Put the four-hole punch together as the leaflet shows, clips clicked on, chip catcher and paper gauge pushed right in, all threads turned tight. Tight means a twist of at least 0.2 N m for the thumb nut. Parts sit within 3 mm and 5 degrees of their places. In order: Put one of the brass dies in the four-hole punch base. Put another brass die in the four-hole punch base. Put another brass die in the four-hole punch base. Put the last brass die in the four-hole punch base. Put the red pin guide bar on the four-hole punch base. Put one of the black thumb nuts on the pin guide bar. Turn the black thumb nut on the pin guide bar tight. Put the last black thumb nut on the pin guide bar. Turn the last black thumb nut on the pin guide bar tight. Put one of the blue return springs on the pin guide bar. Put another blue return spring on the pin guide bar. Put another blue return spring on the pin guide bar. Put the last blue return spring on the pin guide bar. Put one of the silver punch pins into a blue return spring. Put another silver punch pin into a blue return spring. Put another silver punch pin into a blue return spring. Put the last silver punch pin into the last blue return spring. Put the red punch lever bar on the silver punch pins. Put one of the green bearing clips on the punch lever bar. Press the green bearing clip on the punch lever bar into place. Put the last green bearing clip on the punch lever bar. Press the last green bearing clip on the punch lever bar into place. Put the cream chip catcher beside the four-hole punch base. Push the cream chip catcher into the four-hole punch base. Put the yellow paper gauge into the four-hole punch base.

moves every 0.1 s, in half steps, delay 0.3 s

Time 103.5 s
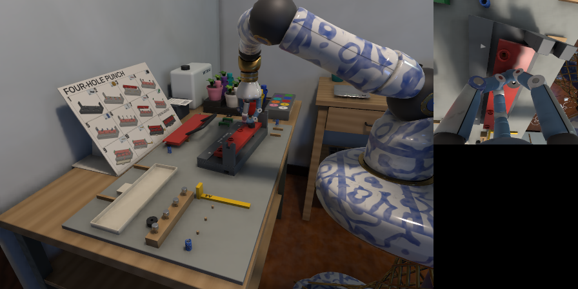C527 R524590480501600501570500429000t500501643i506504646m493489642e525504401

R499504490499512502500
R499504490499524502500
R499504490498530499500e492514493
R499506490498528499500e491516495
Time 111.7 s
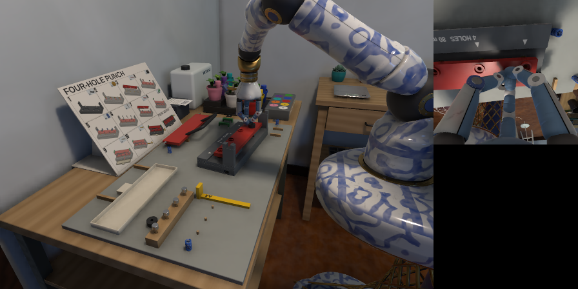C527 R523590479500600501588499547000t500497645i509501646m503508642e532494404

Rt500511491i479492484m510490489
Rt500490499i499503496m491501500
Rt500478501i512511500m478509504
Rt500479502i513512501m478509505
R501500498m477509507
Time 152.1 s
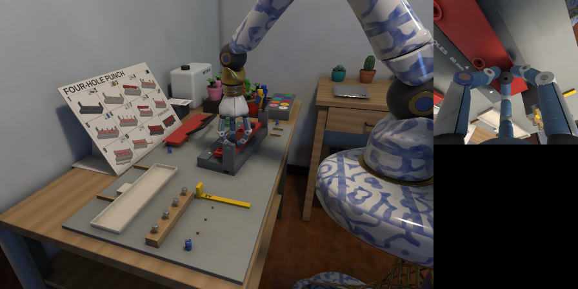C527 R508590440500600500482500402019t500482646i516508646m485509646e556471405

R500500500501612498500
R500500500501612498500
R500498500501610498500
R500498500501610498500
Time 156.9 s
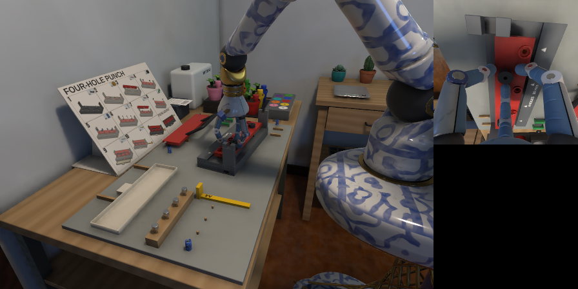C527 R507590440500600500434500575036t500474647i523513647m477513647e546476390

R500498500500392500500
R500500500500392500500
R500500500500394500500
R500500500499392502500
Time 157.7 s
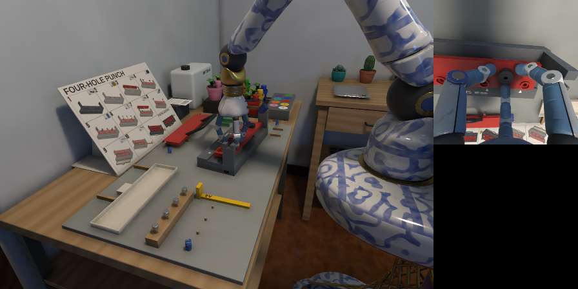C527 R507590440500600500426500433036t500474647i523513647m477513647e553472402

R500498500499392502500
R500500500499392502500
R500500500500390500500
R500500500500400500500
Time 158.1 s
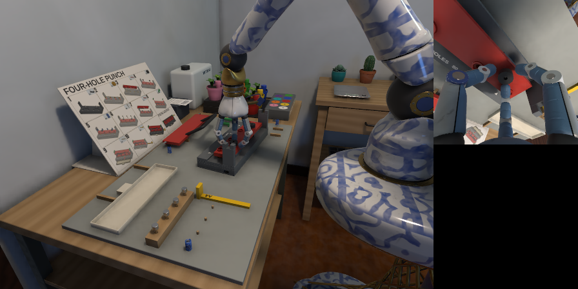C527 R508590440500600500495500400036t500474647i523513647m477513647e556471406

R500500500500436500500
R500500500500474500500
hold
hold
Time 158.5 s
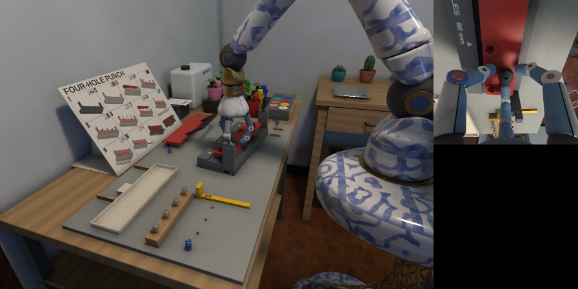C527 R508590440500600500566500425036t500474647i523513647m477513647e559471412

Rt500503500i497499500m504498499
Rt500505500i496498500m506497499
Rt500505500i496498500
Rt500505500i496497500m505498500
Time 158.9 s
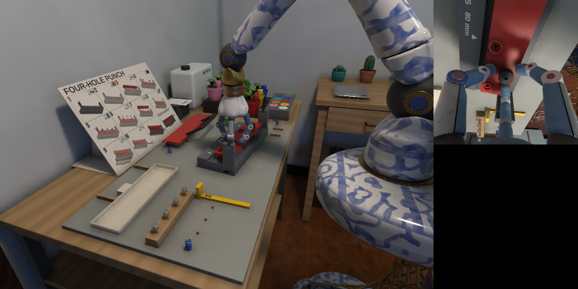C527 R508590440500600500574500433036t500474647i523513647m477513647e560471412

Rt500505500i496497500m504498500
Rt500505500i496497500m500501500
Rt500503500i499500500m499500500
Rt500505498i493496497m507496497
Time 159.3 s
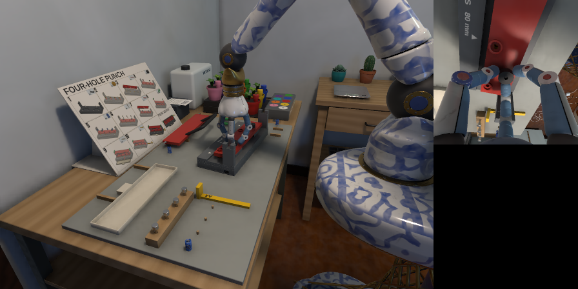C527 R508590440500600500574500433024t500480647i518510647m483510647e560471412

Rt500508496i489493494m513492494
Ri489494494m512493494
R500500500500508500500t500508496i488493494m512493494
R500500500500546500500
R500498500500586500500
R500498500500608500500t500509496i488493494m512492494
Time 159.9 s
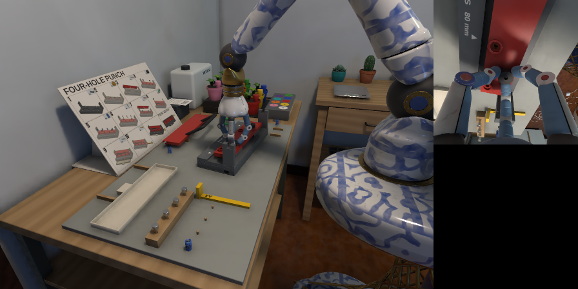C527 R508590440500600500574500432020t500483647i516510646m484509646e560471412

R502500501500610500500t500511495i486493493m513491493
R502500501501612498500t500512494i484492492m515490492
R500498500501612498500i484492491m515490491
R500498500501612498500t500512494i484491491
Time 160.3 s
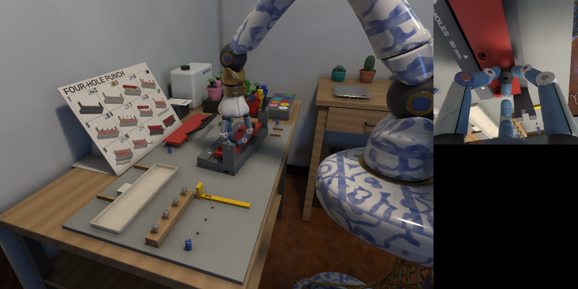C527 R507590440500600500521500402020t500483647i516509646m485510646e558471410

R500498500500612500500e483504470
R500498500500614500500
R500498500501612498500
R500498500501612498500
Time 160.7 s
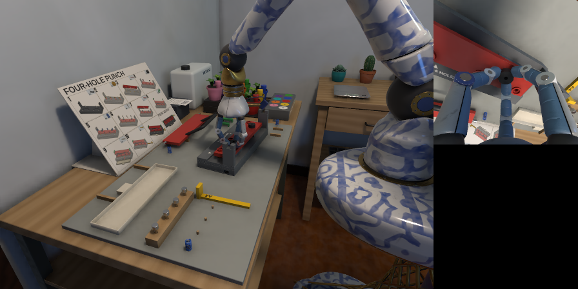C527 R508590440500600500444500417019t500483646i516509646m485510646e555471405

R500498500500612500500
R500498500500612500500i484492491m514489492
R500498500501610498500
R500498500501612498500e480510466
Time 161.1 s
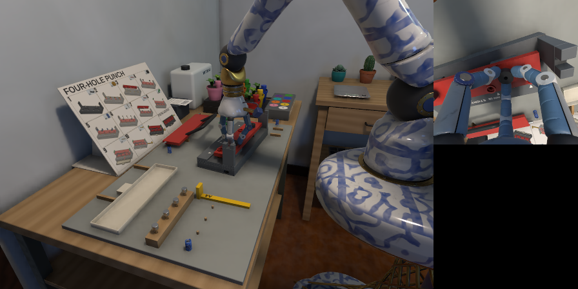C527 R508590440500600500401500485019t500483646i516509646m485509646e552473399

R500498500500612500500
R500498500500610500500
R500498500501612498500
R500498500501610498500e479516465
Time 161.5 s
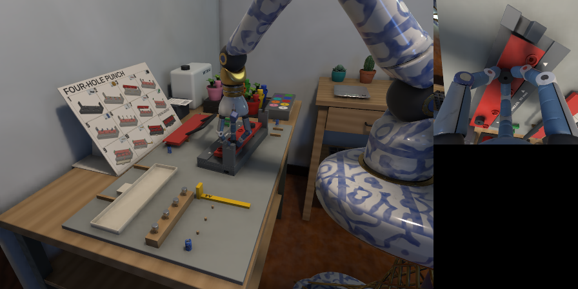C527 R508590440500600500421500561019t500482646i515509646m485509646e548474394

R500498500501610498500
R500498500500614500500
R500498500500612500500
R500498500501612498500
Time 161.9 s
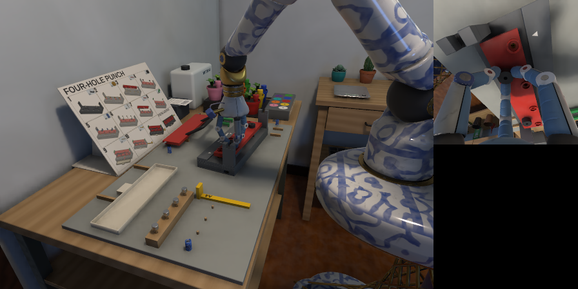C527 R508590440500600499500501600019t500482646i515509646m485509646e542478386

R500498500501612498500e478528462
R500498500503612499500
R500498500503612499500
R500496500501614498500
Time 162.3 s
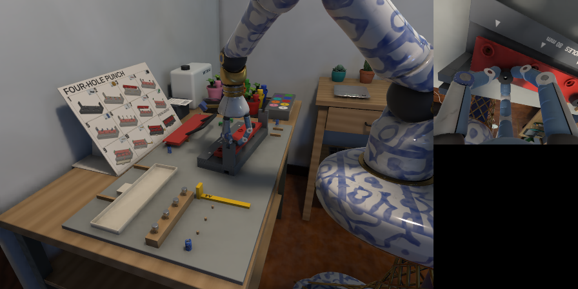C527 R508590440500600499566501575019t500483646i515509646m484509646e539482381

R500496500500612500500t500513494i486491492m515489491
R500498500500612500500e479534472
R500498500500604500500
R499496502501566498500
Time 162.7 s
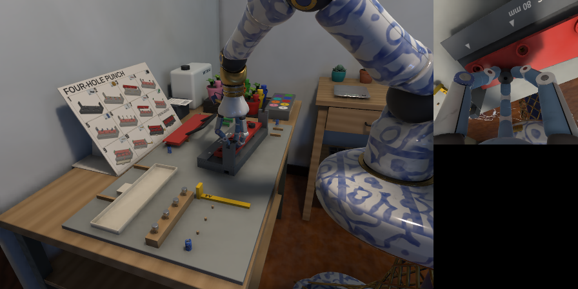C527 R508590440500600500600500493019t500483646i515509646m484509646e534489373

hold
hold
hold
Rt500506497i492495496m508494496
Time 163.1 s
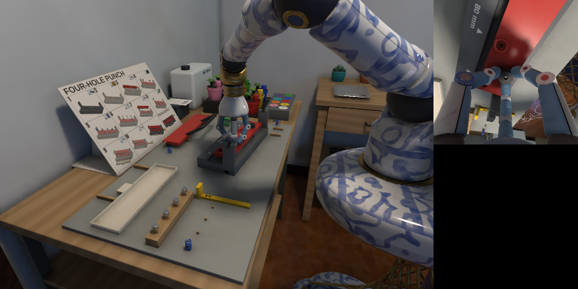C527 R508590440500600500584500446019t500483646i515509646m485509646e531494370

R500498500500494500500t500501500i499500500m501500500
R500498500500486500500t500499500i501500500m499500500
R502500501500472500500t500498500i501500500m499501500
R502500501499440502500t500498499i502500499m498501499
R500500500499410502500t500497499i502501499e514476520
R500500500500394500500t500494500i506503500m495503500
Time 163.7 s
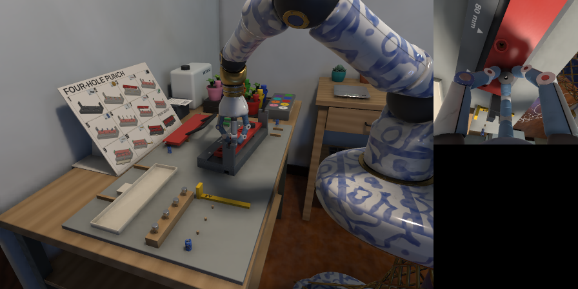C527 R508590440500600500586500450022t500482647i517510647m483510647e531494370

R500500500500390500500i505503500
R500498500499388502500
R500498500499388502500t500498500
R501500498500390500500e520474525
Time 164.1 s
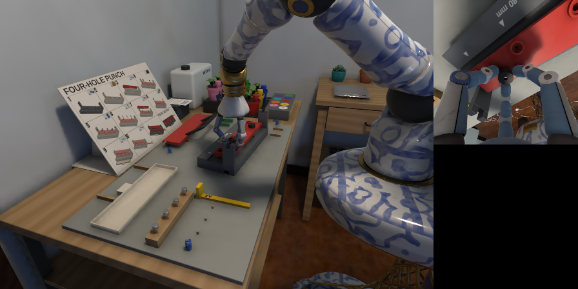C527 R508590440500600500600500504028t500478646i519511646m481511646e534489374

R502500501500392500500
R500500500499390502500
R500498500499390502500e520478530
R500498500500390500500
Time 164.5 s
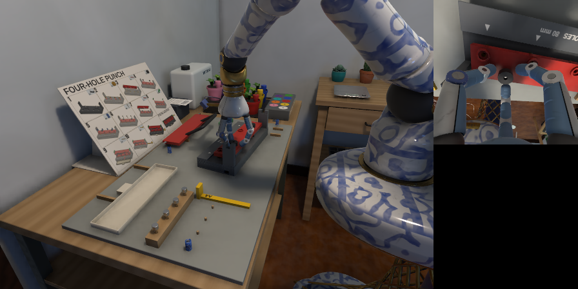C527 R508590440500600500566500575036t500474646i523513646m478513647e539483380

R500500500500390500500
R502500501499390502500
R502500501497390501500
R500498500500390500500e516490525
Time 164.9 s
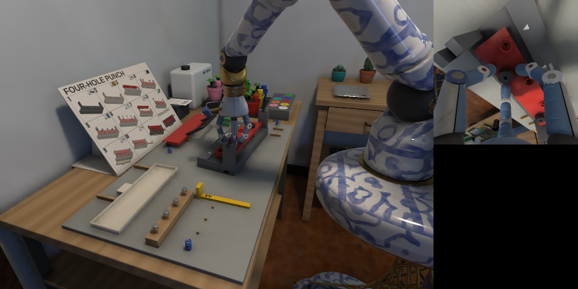C527 R508590440500600500492500600037t500474646i523513646m478513647e543478386

R500498500500390500500
R501500498500392500500
R500500500499390502500
R500500500497390501500
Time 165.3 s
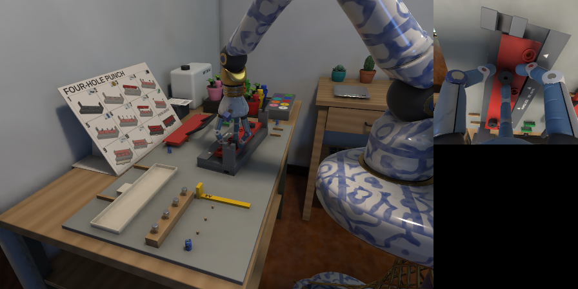C527 R508590441500600500423500563037t500474646i523513646m478513647e547475393

R500500500498392499500
R500498500500392500500
R500498500499390502500e514494520
R500500500499390502500
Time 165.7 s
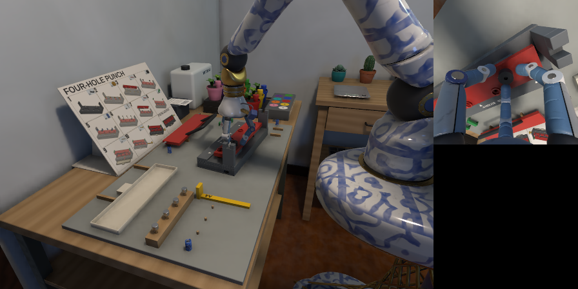C527 R508590440500600500401500489037t500474646i523513646m478513647e551473399

R500500500500390500500
R500500500500390500500
R500500500499390502500
R500500500499390502500
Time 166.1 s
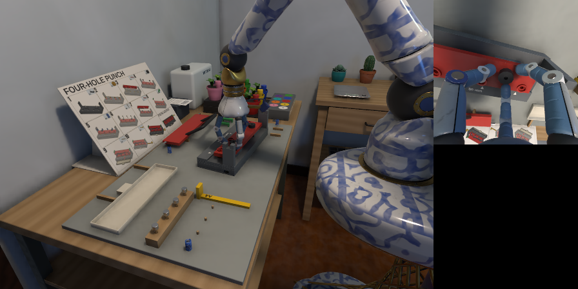C527 R508590440500600500439500421037t500474646i523513646m478513647e554472404

R500498500499392502500
R500498500500392500500e512500519
R500500500500396500500
R500500500500434500500
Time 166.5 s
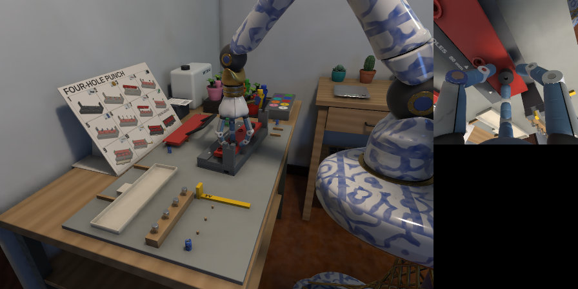C527 R508590440500600500514500401037t500474646i523513646m478513647e558471409

hold
R502500501500496500500
hold
R500500500
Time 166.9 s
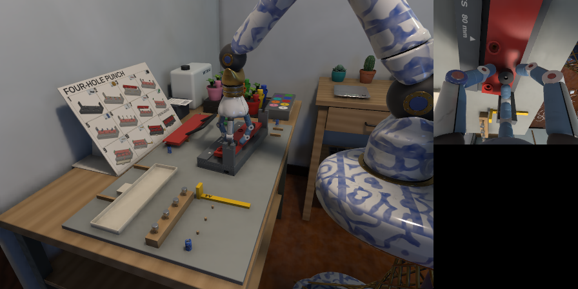C527 R507590440500600500573500431037t500474646i523513646m478513647e560471413

Rt500502501i499499501m503498500
Rt500504500i497498500m505497499
Rt500505500i496498500m505497500
Rt500506500i496497500m505497500
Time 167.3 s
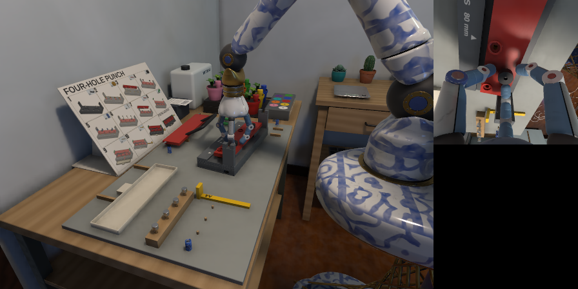C527 R508590441500600500574500433037t500474646i523513646m478513647e560471413

Rt500505500i496498500m504498500
Rt500505500i496498500m501500500
Rt500505500i496498500
Rt500500499i496497500
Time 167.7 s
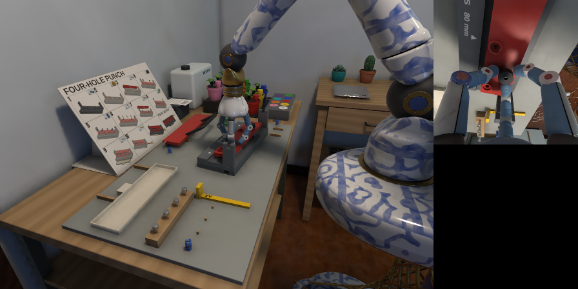C527 R508590440500600500574500433025t500480647i519511647m483510647e560471413

Rt500503498i497498498m504497498
Rt500508496i492495495m511493495
R500500500500508500500t500511496i489494494m514492494
R500498500500546500500m513493494
R500498500500586500500m512493494
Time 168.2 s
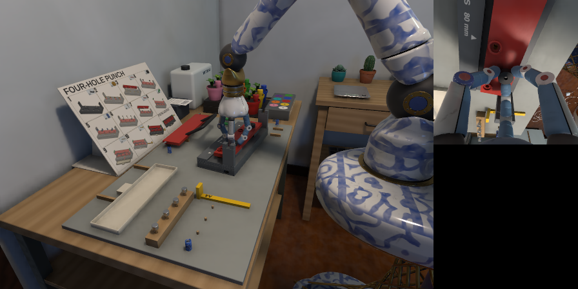C527 R508590440500600500574500433021t500482646i516509646m483510647e560471413

R502498501500608500500t500510495i488494494m512492493
R503498499500612500500t500511495i486493493m513491493
R501498498501612498500t500513494i485492492m515490491
R501498498501612498500i484491491m516490491
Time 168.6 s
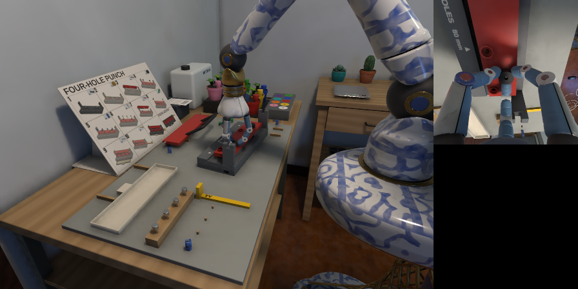C527 R507590441500600500540500409020t500483647i516509646m485510647e559471411

R500498500501610498500
R500498500500612500500
R500498500500612500500
R501498498501612498500e483504470
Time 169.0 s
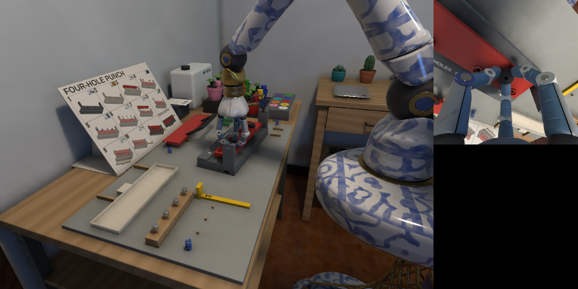C527 R508590441500600500461500408019t500483646i516509646m484509646e556471407

R501498498501614498500
R500498500500612500500
R500498500500610500500
R500498500501610498500
